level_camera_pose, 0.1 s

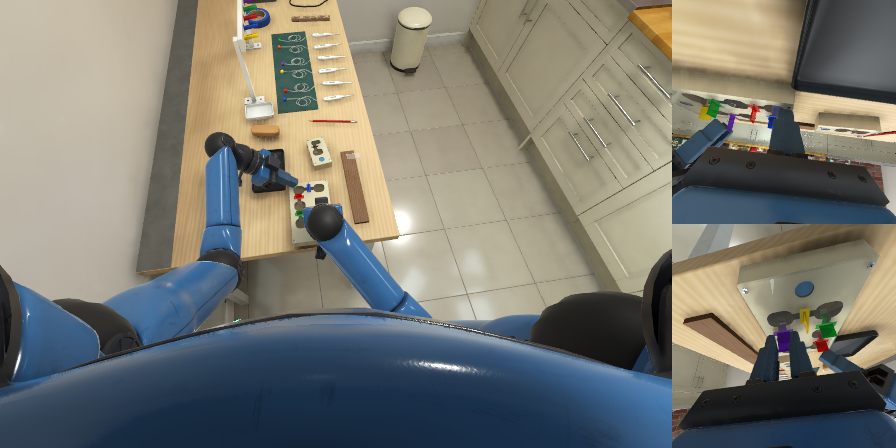R -39 700 370, -8 83 56, -99 -1 -12, 19. L -132 712 477, 69 72 2, -3 0 100, 0. Camera 760, 0 90 43, 100 0 0
R490675342492583556401499488019 L467678369569572502497500600000

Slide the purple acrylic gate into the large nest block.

R490677342492583556401499487013 L467679369569572502497500600000
